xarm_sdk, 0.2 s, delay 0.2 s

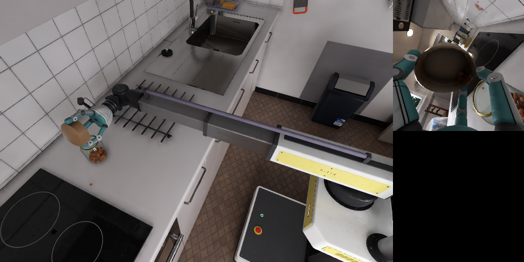R 966 274 1052, -1 100 3, 1 3 -100, 78, tips 0 -82 142, 18 23 149, -17 23 149. Camera 403 500 1641, 27 -56 -78, -91 -42 -1
arm.set_servo_cartesian([965.7, 274.0, 1052.1, -88.5, -0.6, 0.3])
arm.set_gripper_position(465)
arm.move_thumb(0.0, -82.3, 142.2)
arm.move_index(18.3, 22.9, 148.9)
arm.move_middle(-17.3, 23.2, 148.7)

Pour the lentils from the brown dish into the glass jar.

arm.set_servo_cartesian([966.5, 271.9, 1051.8, -88.1, -0.4, -0.2])
arm.set_gripper_position(374)
arm.move_thumb(0.0, -71.8, 145.4)
arm.move_index(15.1, 12.5, 146.9)
arm.move_middle(-14.4, 13.9, 146.8)
